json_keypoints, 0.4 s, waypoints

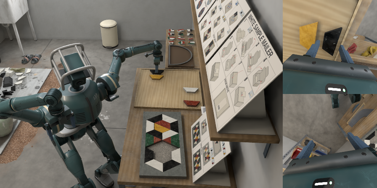R 320 -266 1161, 0 0 -100, 0 100 0, 110. L -21 742 892, -1 0 -100, -66 75 1, 63. Base. Camera 1299 -648 2130, -58 53 -61, 69 72 -3
{"right": {"points": [320.2, -266.1, 1280.7, 320.2, -331.0, 1160.7, 320.2, -201.0, 1160.8]}, "left": {"points": [-19.0, 742.2, 1012.4, -48.3, 773.6, 892.8, 6.9, 711.0, 892.0]}, "base": [0.0, 0.0, 0.000]}

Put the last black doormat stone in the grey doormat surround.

{"left": {"points": [-20.4, 742.5, 992.5, -49.0, 773.1, 872.5, 6.2, 710.4, 872.4]}}
